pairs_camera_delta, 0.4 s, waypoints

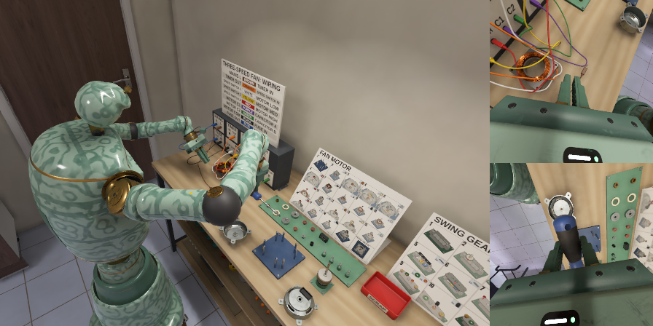R 21 103 978, -5 80 60, 78 -35 52, 33. L -192 -13 1343, 52 83 18, -54 49 -68, 5. Base. Camera 932, 4 -80 -60

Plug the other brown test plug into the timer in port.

R: position x=+0 y=+0 z=+0 grip=-32 | L: position x=+9 y=+62 z=-12 rotation rx=-0.6 ry=+12.8 rz=+9.7 grip=+2 | base forward=+0 left=+0 turn_left=+0.0
